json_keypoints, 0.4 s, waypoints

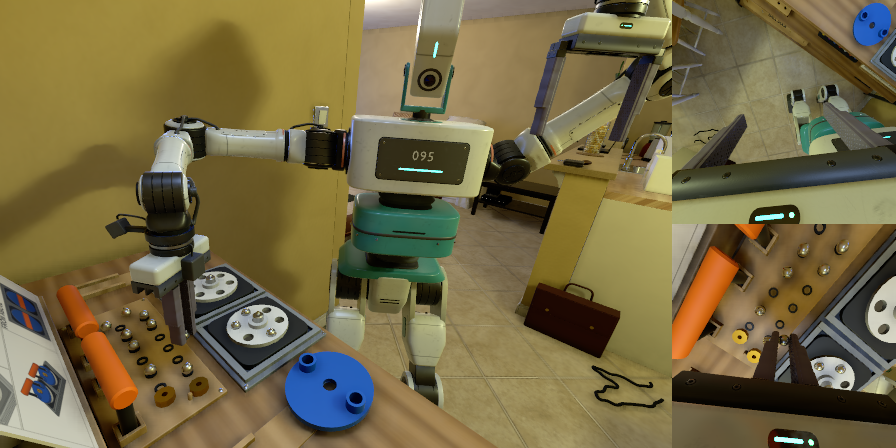R 424 -441 867, 1 0 -100, -98 18 -1, 17. L 294 220 1249, 0 0 -100, 0 -100 0, 128. Base. Camera 866 -182 1272, -93 0 -37, -3 100 7
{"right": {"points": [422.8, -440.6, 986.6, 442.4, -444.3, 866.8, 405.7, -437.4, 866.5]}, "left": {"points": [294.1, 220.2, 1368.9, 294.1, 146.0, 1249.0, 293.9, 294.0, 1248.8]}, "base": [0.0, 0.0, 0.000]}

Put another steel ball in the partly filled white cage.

{"right": {"points": [377.2, -367.9, 1001.0, 392.8, -370.4, 881.0, 361.8, -364.7, 881.0]}, "left": {"points": [294.0, 220.3, 1368.9, 294.1, 146.1, 1249.0, 293.9, 294.1, 1248.8]}, "base": [-0.3, 0.0, 0.000]}
